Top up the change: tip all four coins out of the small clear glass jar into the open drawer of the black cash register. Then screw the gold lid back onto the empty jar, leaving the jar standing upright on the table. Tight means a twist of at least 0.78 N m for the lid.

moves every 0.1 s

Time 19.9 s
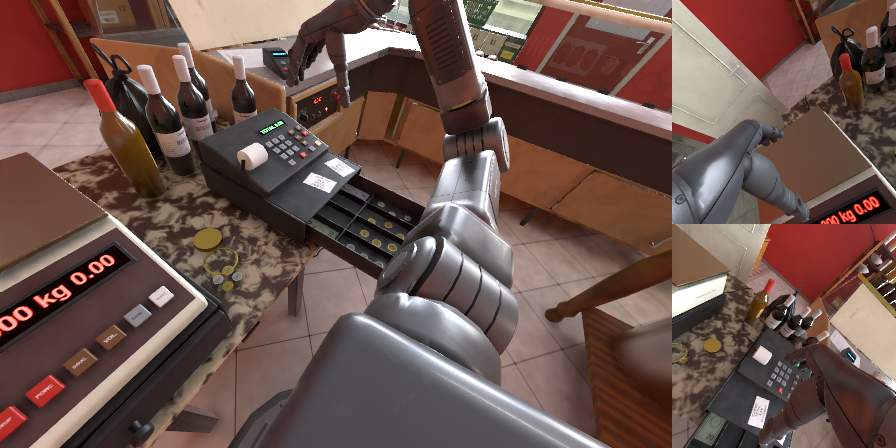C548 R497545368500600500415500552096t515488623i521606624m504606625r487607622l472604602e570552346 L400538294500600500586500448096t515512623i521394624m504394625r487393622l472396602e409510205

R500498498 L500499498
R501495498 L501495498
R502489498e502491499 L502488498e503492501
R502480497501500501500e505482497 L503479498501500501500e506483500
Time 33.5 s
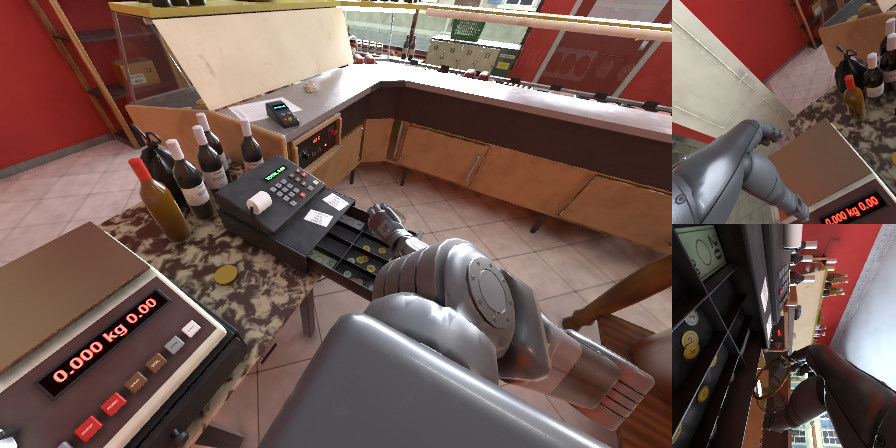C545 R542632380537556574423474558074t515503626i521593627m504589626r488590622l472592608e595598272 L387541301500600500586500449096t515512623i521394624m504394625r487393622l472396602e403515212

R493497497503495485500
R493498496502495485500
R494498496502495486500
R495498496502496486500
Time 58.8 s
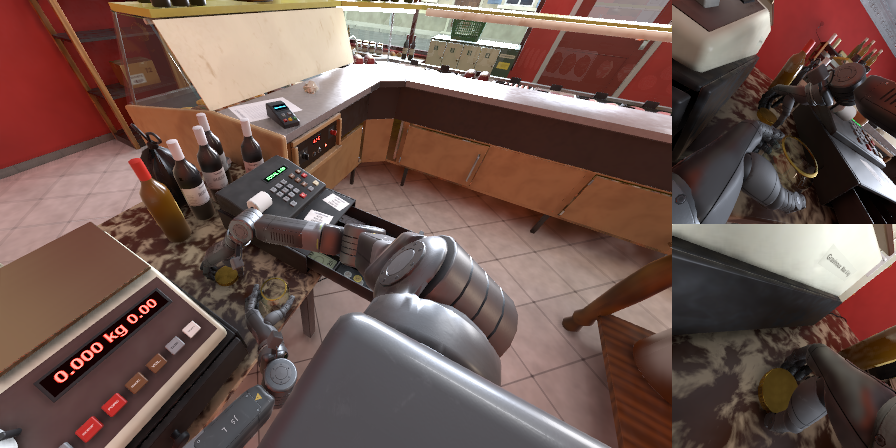C545 R421665353500600500401500487065t515505625i521584625m504585625r488583621l473583611e519608338 L463656332525524594597501474083t515501624i521397625m504411625r488411622l472405607e436617222

Rm500495500r500495500l499503498 Lt501484501i500507502m500503500
R501500499500500500500m500495500r500495500l499503498 L500499499t502468499i499515503m500507499
Rm500495500r500495500l499508498 L500501499t502460495i499520503m501511498
R500499500t500507500i500496500m500499500r499500500 Lm501514498e505505497
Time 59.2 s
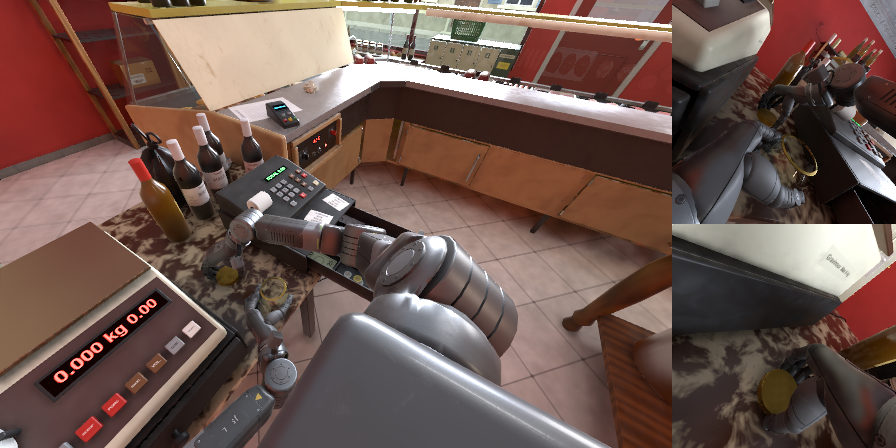C545 R421665353500600500401500487065t515502625i521584625m504581625r488576621l473584611e519608338 L464656332525524594597501474074t515496625i521404627m504410625r488408622l472407608e436617222

R500495499t501524499i500488499m500496499r500501500l499506498 L500501499t502462495m500514499r500501500l500501501
R501490499t502537495i499482498m500492498l500501500 L499501499
R501482499500497500500t503538494i499480497m501489498l500498500
R502475498500493500500t503539492i499477496m501485497r500499500
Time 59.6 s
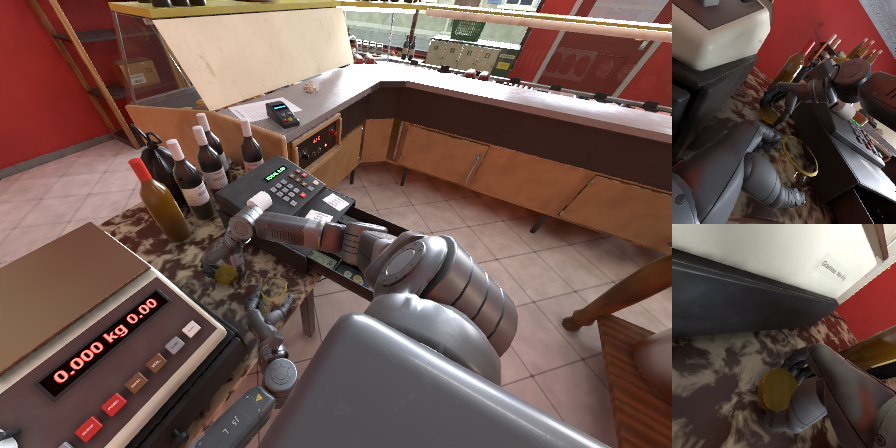C545 R422662353500600500401500486060t515508625i521583625m504582625r488577621l473589609e520607339 L464656332525524594597501474074t516497625i521405627m504411625r488409622l472408608e437618221

R503469497500488500500i499476496r500497500
R505467497500483500500l500498500
R507469496500479500500 Lt501461494
R508472496500475500500
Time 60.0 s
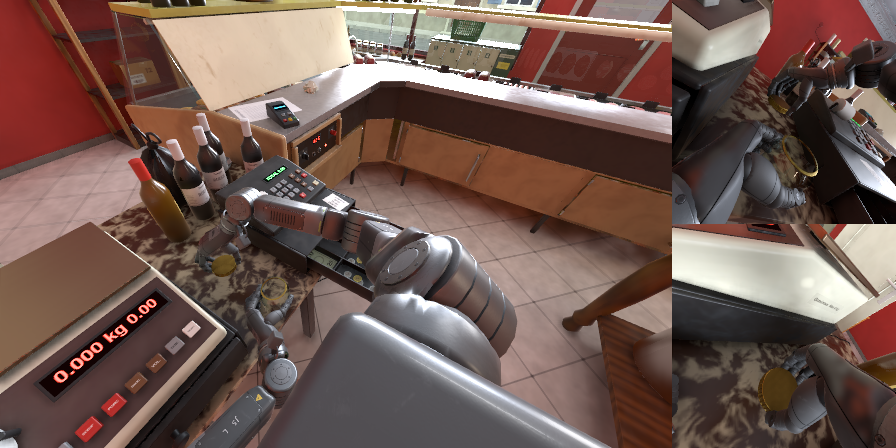C545 R424649352500600501407500463059t515508625i521583625m504582625r488575621l473586609e520601344 L464656332525524594597501474074t516497625i521405627m504411625r488409622l472408608e437618221

R509476495499473499500l500498500
R510480494499473499500
R511482493500472500500
R512483493500472500500l500498500
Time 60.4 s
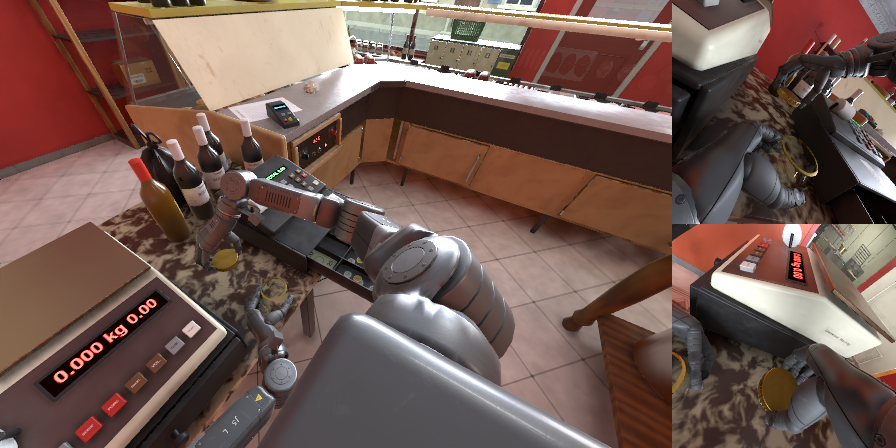C545 R429640350500600500429500429059t515508625i521583625m504582625r488575621l473584609e516597346 L464656332525524594597501474074t516497625i521405627m504411625r488409622l472408608e437618221

R513485493500472500500
R514487493500473499500
R514489492500473499500
R515490492500473499500l500499500
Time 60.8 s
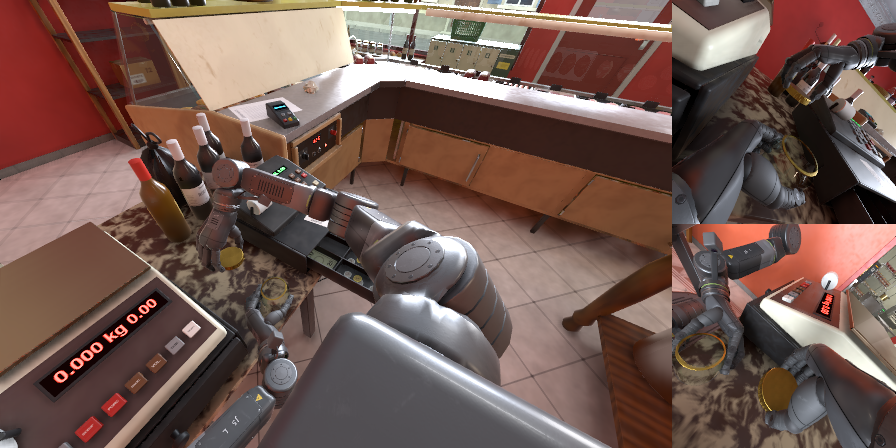C545 R435635347500600500464500407059t515508625i521583625m504582625r488575621l473582609e512593347 L464656332525524594597501474074t516497625i521405627m504411625r488409622l472408608e437618221

R516492491500472499500 Lt500461494i500513501
R516493491500473500500
R516494491500473500500e497489505
R517495491500473499500t502538492l500498500e499482509
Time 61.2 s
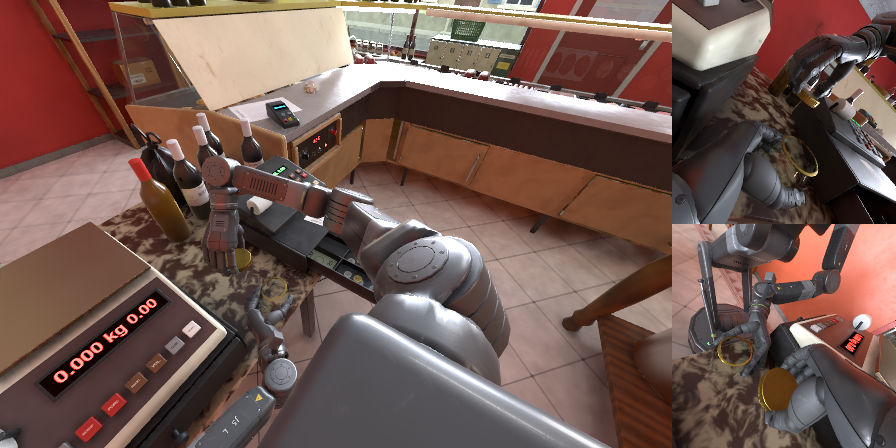C545 R442632343499600500505500400059t515508625i521583625m504582625r488575621l473581609e509591348 L464656332525524594597501474074t515497625i522405627m504411625r488409622l472408608e437618221

R517496492500473499500e499481509
R517498490499472499500e499483507
R517498490499472500500e500483507
R517499491500473500500l500498500e501482507
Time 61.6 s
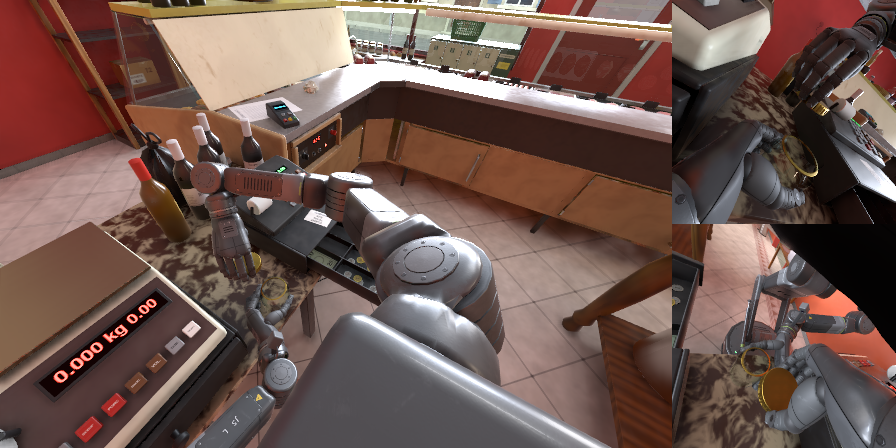C545 R449631340500600500544500410059t515508625i521583625m504582625r488575621l472579609e509583352 L464656332525524594597501474074t515497625i522405627m504411625r488409622l472408608e437618221

R517500491500473499500e500483506
R517501490500473499500e499484505
R516502490500473500500e500483505
R515503492500474500500l500498500e500484504
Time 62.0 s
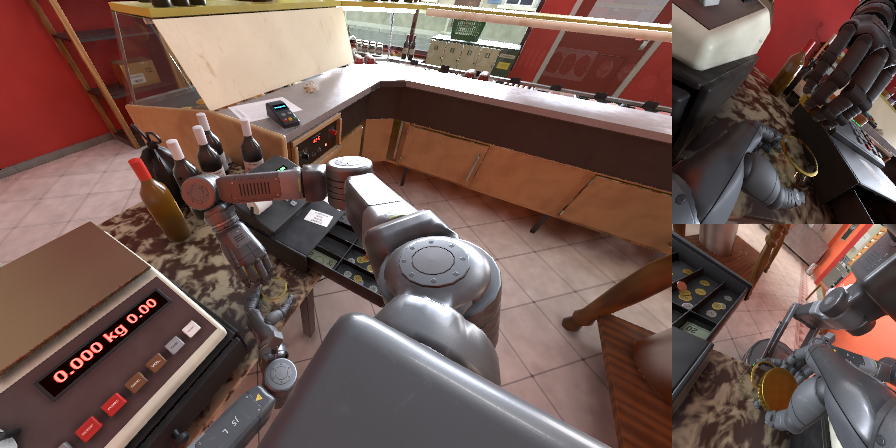C545 R457632336500600500576500435059t515508625i521583625m504582625r488575622l472577609e509575354 L464656332525524594597501474074t515497625i522405627m504411625r488409622l472408608e437618221

R515504492500474500500e497485503
R513504492500476499500e497484503
R510504493500481499500e497486502
R508505495500486500500e497491501
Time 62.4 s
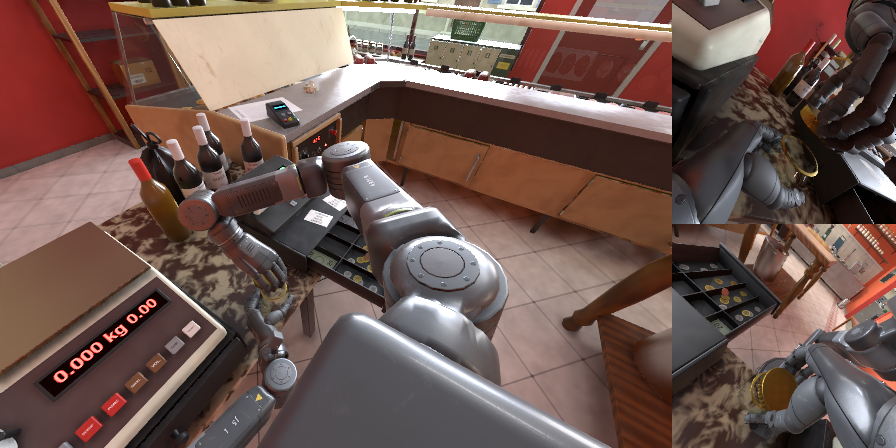C545 R462634333500600500594500466059t515508625i521583625m504582625r488575622l472576609e508569356 L464656332525524594597501474074t515497625i522405627m504411625r488409622l472408608e437618221

R505505497500492500500e499495501
R502504498500496500500
R500502498
R500501499
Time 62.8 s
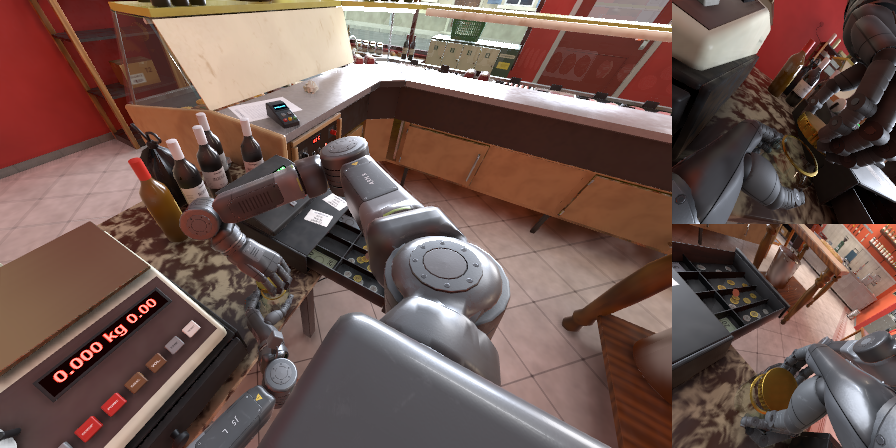C545 R464636332500600500597500474059t515508625i521583625m504582625r488575622l472576609e508568356 L464656332525524594597501474074t515497625i522405627m504411625r488409622l472408608e437618221

Li499512502
hold
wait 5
R499500499
hold
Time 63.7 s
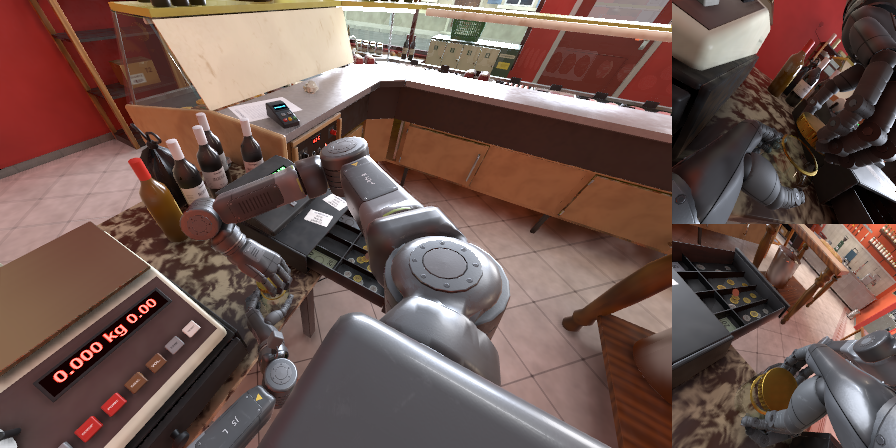C545 R464636332500600500596500473059t515508625i521583625m504582625r488575622l472576609e507568356 L464656332525524594597501474073t515496625i522405627m504410625r488409622l472408608e437618221

hold
hold
R500501499
R501503499
R501505499
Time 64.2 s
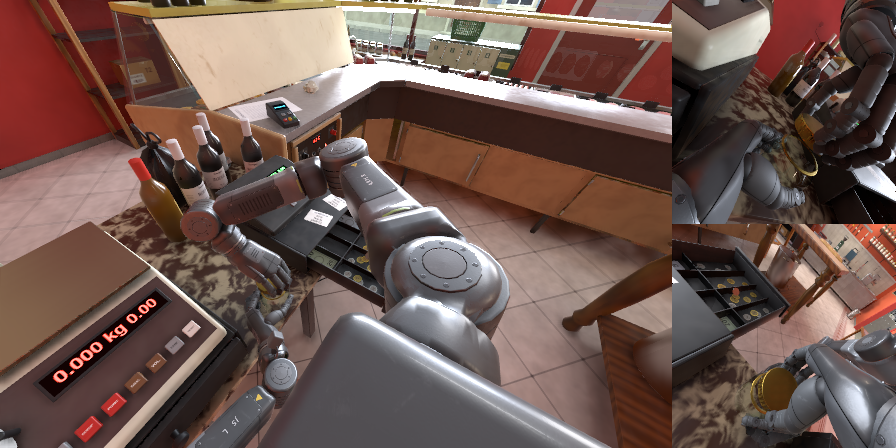C545 R464637332500600500596500474059t515508625i521583625m504582625r488575622l472576609e507568356 L464656332525524594597501474073t515496625i522405627m504410625r488409622l472408608e437618221

R502507500
R501508499
R501508499
R500507499
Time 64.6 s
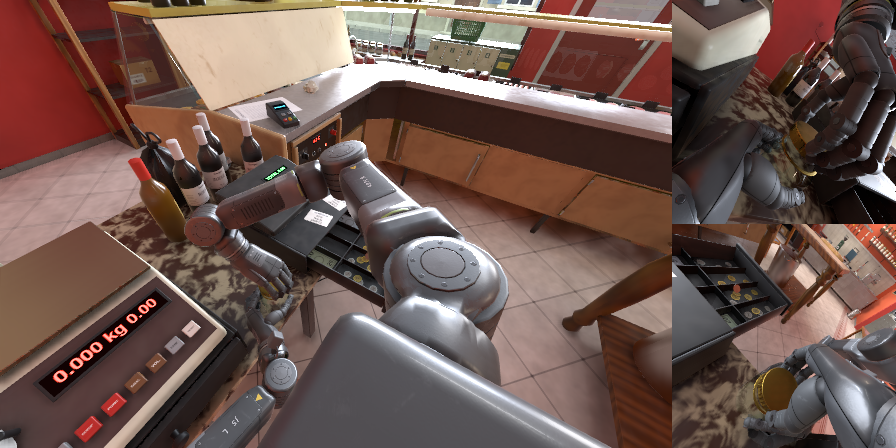C545 R464641332500600500596500474059t515508625i521583625m504582625r488575622l472576609e507570355 L464656332525524594597501474073t515496625i522405627m504410625r488409622l472408608e437618221

R500507499
R500505499
R500502500
R500502499
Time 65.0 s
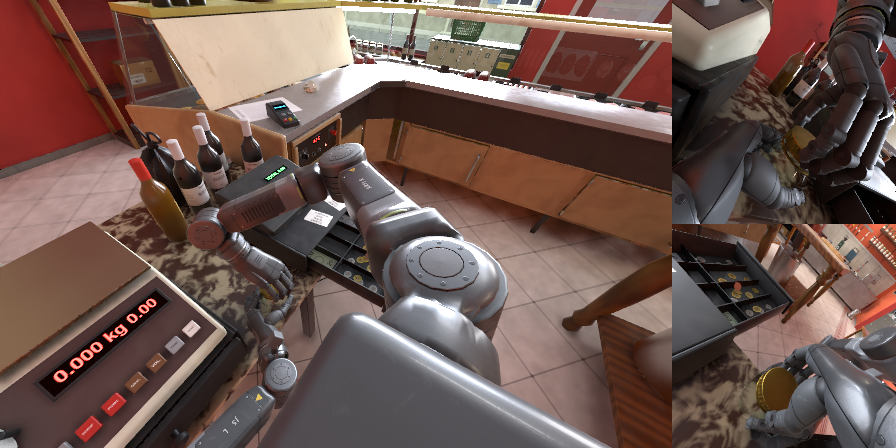C545 R464643332500600500596500474059t515508625i521583625m504582625r488575621l472576609e507571355 L464656332525524594597501474073t515496625i521405627m504410625r488409622l472408608e437618221

hold
Li499510501
hold
R500501499500502500500
R500502499500512500500
R500502499500525501500
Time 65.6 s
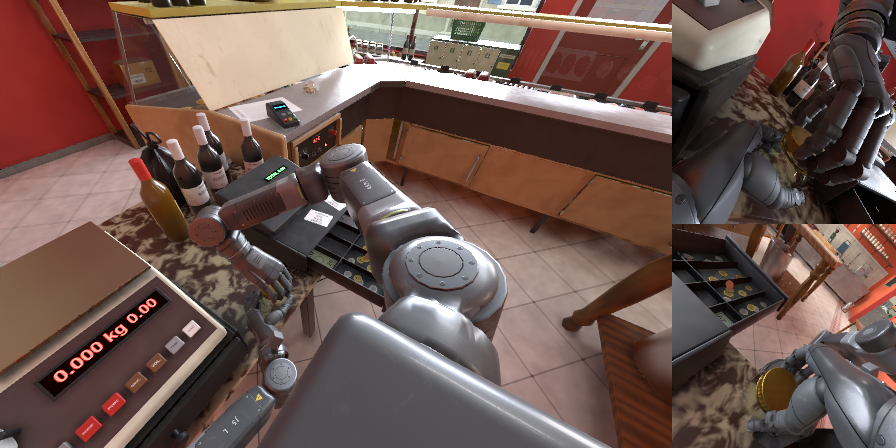C545 R464643332500600500593500462059t514508625i521583625m504582625r488575621l472576609e508571355 L464656332525524594597501474074t515496625i521404627m504410625r488409622l472408608e437618221

R500502499500538501500
R499502499500547501500e525499504
R499502499500550500500
R499502499500551500500
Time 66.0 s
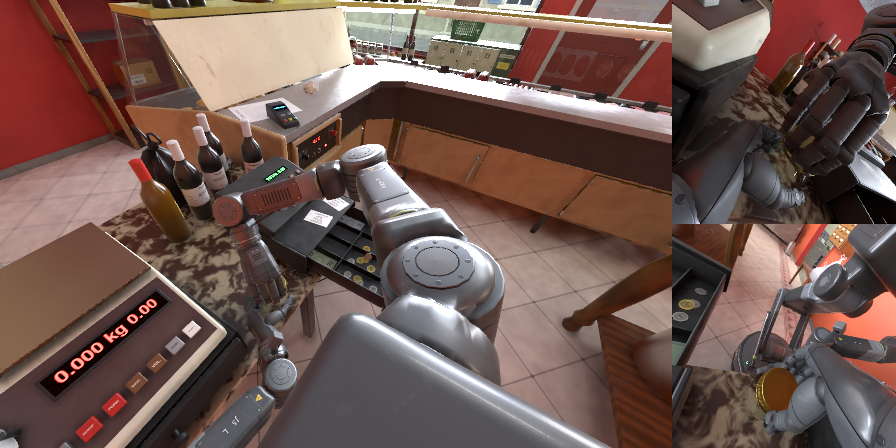C545 R464644332501600500549500413059t514508624i521583625m504582625r488575621l472576609e517571357 L463656332525524594597501474074t515496625i521404627m504410625r488409622l472408608e437618221

R499502499501552501500
R499502499501553501500
R499502499500552501500e543490499
R499502500500552500500
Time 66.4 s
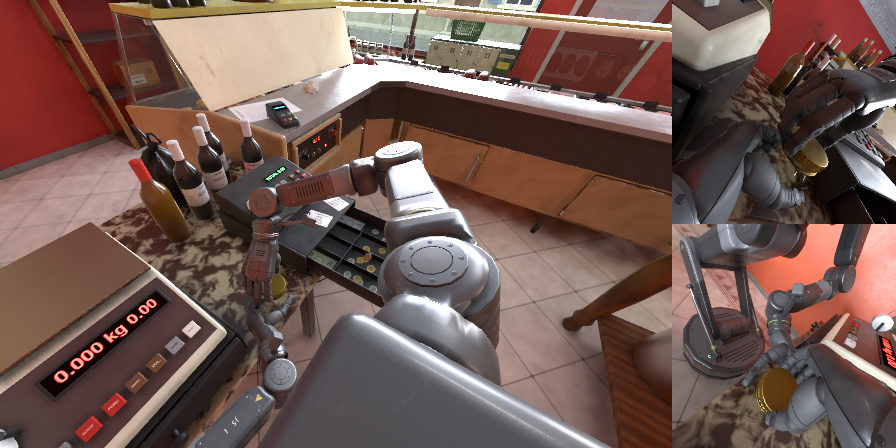C545 R463644332500600500476500403059t514508624i521582625m504582625r488575621l472576609e534569357 L463656332525524594597501474074t515496625i521404627m504410626r488409622l472408608e437618221

R499502500501551500500
R499502500501550500500
R500502500500544500500
R500503501501538500500
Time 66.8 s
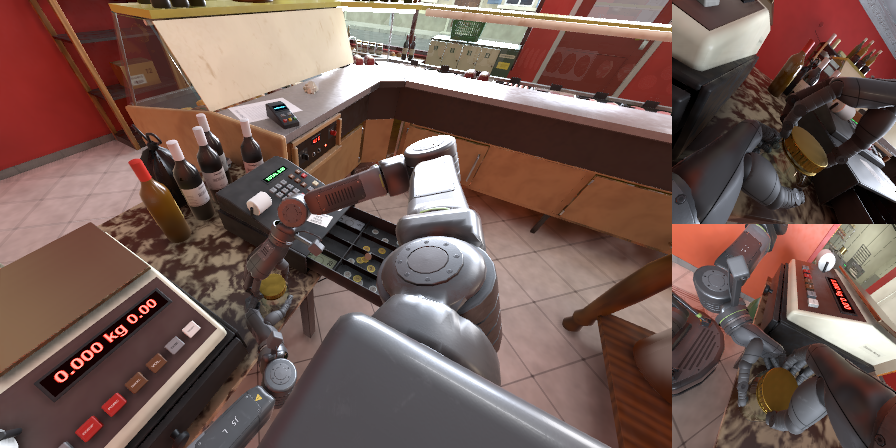C545 R463644333500600500420500440059t514508624i521583625m504582625r488575621l472576609e549565355 L463656332525524594597501474074t515496625i521404627m504410626r488409622l472408608e436618221

R500503501501533500500
R500503500501531500500
R500503500500529499500
R500503500500528499500
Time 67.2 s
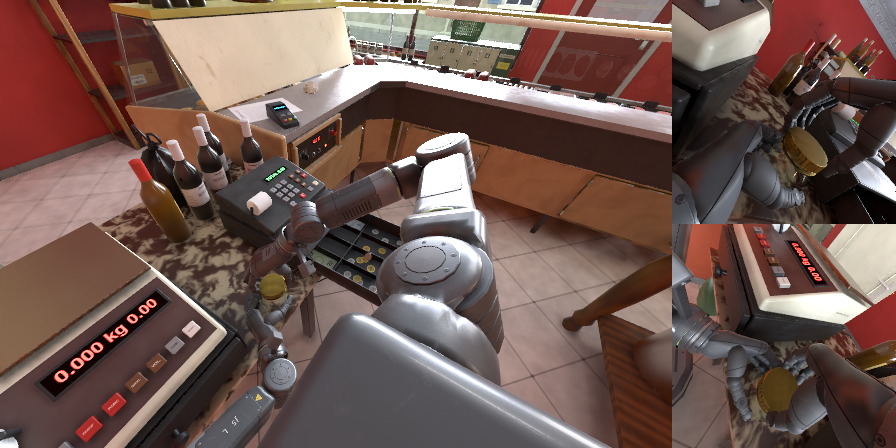C545 R463644333500600500402500480059t514508624i521582625m504582625r488575622l472576609e554563354 L463656332525524594597501474074t515496625i521404627m504410626r488409622l472408608e436618221

R500503501500528499500
R501503500501530499500t505538492
R500503500501533499500 Lt499462495i500511502
R500502501500536499500
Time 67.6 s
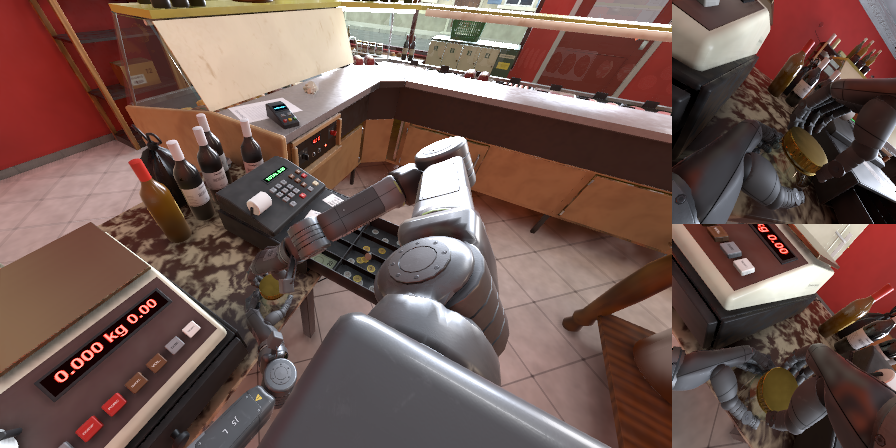C545 R463644333500600500403500523059t514508624i521583625m504582625r488575621l472576609e555564353 L463656332525524594597501474074t515496625i521405627m504410626r488409622l472408608e436618221

R500502501500542500500
R500502500500548500500e473524504
R500502500500551499500
R500502500500552499500 Lm500515499r500506500
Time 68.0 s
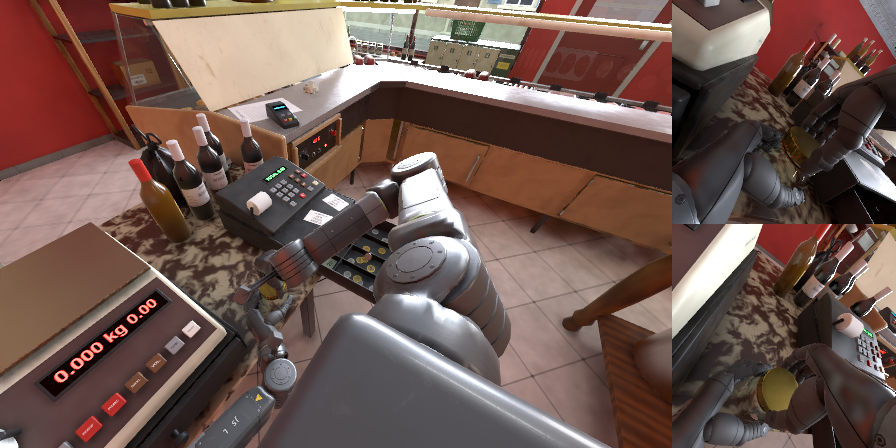C545 R463644333499600500440500580059t515508624i521583625m504581625r488575621l472576609e545574354 L463656332525524594597501474074t515495625i522404627m504410626r488409621l472408608e436618221

R501502500500551499500
R501502500500551499500e455533494 Lr500504500
R501502499500547499500 Lr500502500
R500502499500542499500e463515495
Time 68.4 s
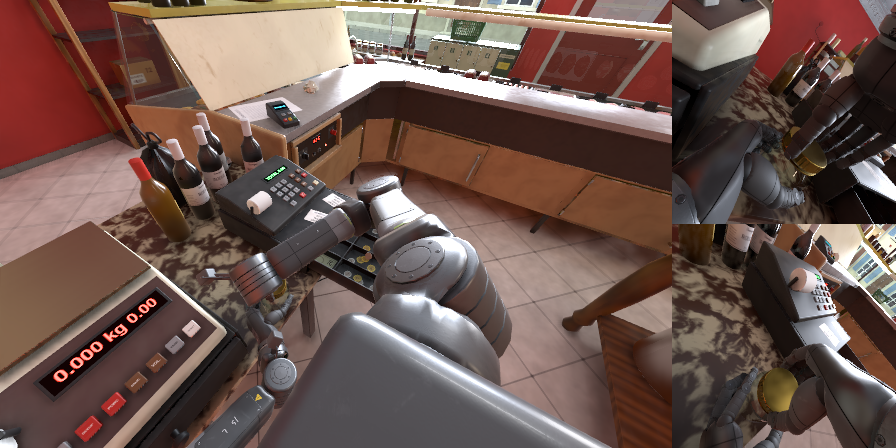C545 R464644333499600500505500600059t510508624i522582625m504582625r488575622l472576609e528587352 L464656332526524594596501473074t515496625i522404627m504410626r488410621l472408608e437618221

R501502499500535499500t508538493m500485497r500495499e465493502
R502501499500528499500t512538493e469481505
R502501499499517499500t517538493m499484497 L498501499500498500500
R501501499499508499500e493495501 Lm500515498r500504500
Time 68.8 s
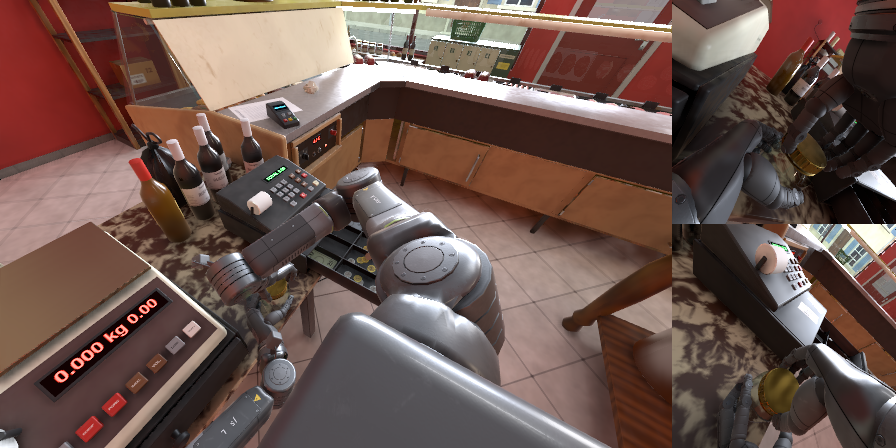C545 R464644333499600500535500594058t505509623i524581625m505582625r487574621l472576609e517583353 L464656332527524593596500472074t514496625i522404627m504410626r488409621l472408608e436618221

Rt521538493
Rt522538493
R501500499500504499500t523539493 L498501499t501462495
R501500499500510499500e493497500
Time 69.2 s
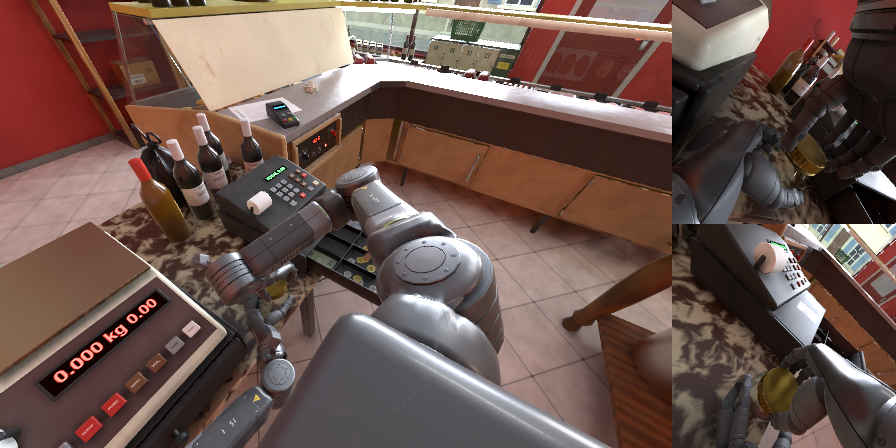C545 R464644333500600501536499593058t507508624i524582625m504582625r487573621l472576609e516582353 L464656332527524593596500472074t514496625i522404627m504410626r488409621l472408608e436618221

R500500499500517500500t523539492i496477496r500498500e488493501
R500500499500515500500
Rt524540491
Lt502462495
hold
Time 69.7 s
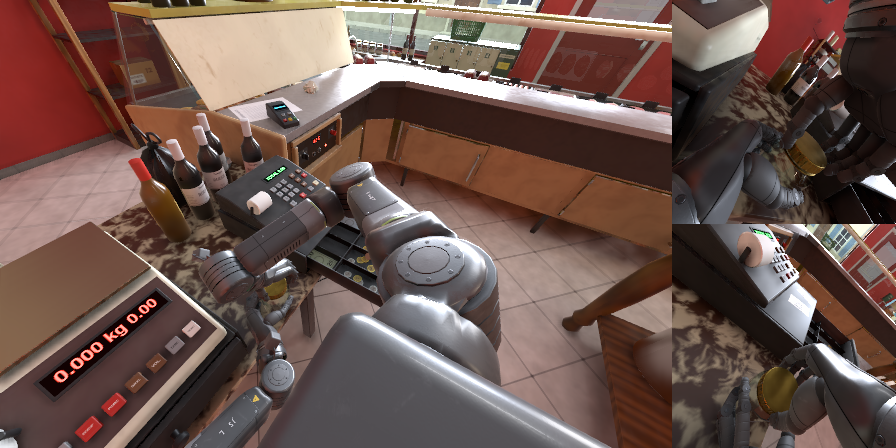C545 R464644333500600500547499588059t509508624i524582625m504582625r487574622l472576609e513580354 L464656332528524593596500471074t514496625i522404627m504410626r488409621l472408608e436618221

Rt516533495i496480496m499487497r500499500 Lt502469497i499508501m500512498
Rt508512500i498492499m500495499 Lt500488500i500503500m500505499r500502500
R499499499t500499500i500501500m500501500r500501500 Lt500501500i500501500m500499500r500499500
Rl500502500 L499501500i500499500m500498500r500498500l500499499
R499499499t501498500i500501500m500501500r500502500l500503500 Lt499500500m500497500r500497500l500498499
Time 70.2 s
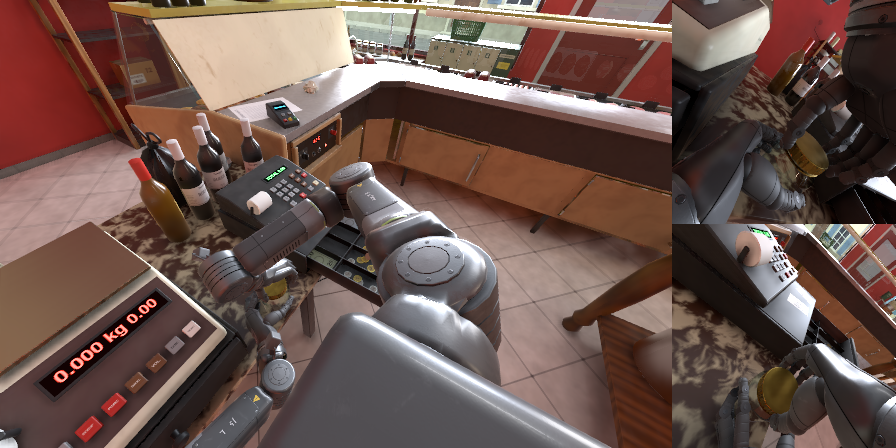C545 R464644333500600500548500587062t507507624i524584625m504584625r487574622l472576609e513581354 L463656332527524593596500472077t515499624i522405627m505410626r488409622l472408608e436618221

Rt501498500i500502500m500502500r500503500l500503500 Lt499500500m500497500r500497500l500497499
Rt502495500i500505500m500505500r500506500l500506500 Lt500504500i500498499m500493500r500494500l500494498
Rt504492500i498511500m500510500r500515500l500513499 Lt501513499i500495499m500487500r500487500l500489495
Rt505490500i498514500m500514500r500517500l500516497 Li499493498m500488499
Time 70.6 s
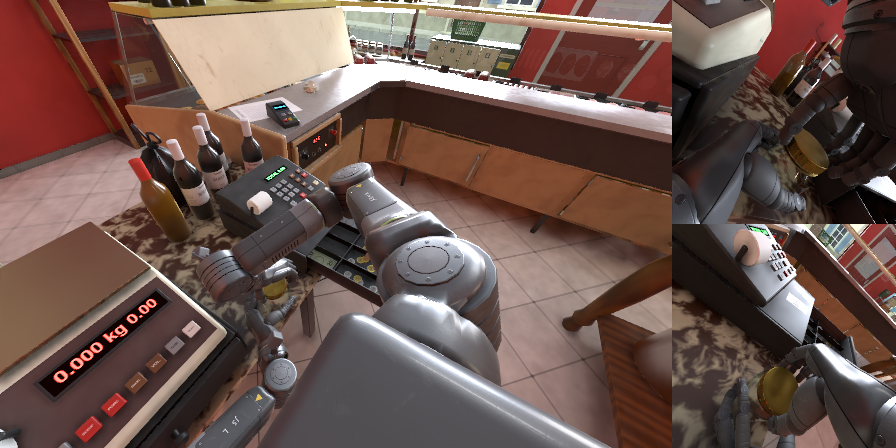C545 R464644333500600500550500587074t510501624i524590626m504590626r487583622l472585609e513581353 L463657332525524594597500474088t514505624i522403627m505401626r487400622l472401605e437618221

R500496499i498509500m500510500r500516499l501513496e500494502 L500497499i499491497
R501493499t503496501r500510500e499491503 L500493498t500502500r500498500
R502486500i499500500l500504499e500485505 L500485497l500498499e488491505
R504479501e502479507 L500477496e480481512
